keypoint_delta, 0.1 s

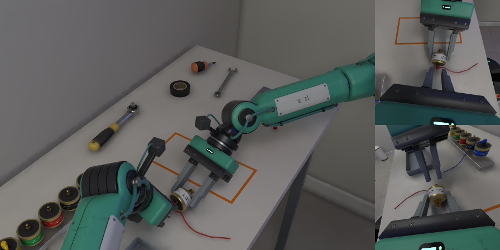R -6 649 531, -58 58 -57, -70 0 71, 44. L -45 627 489, 37 81 46, 70 9 -70, 20. Camera 674, 0 65 76, 100 0 0

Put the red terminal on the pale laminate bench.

R500500500493500507507500493 L501501501499500499500500499
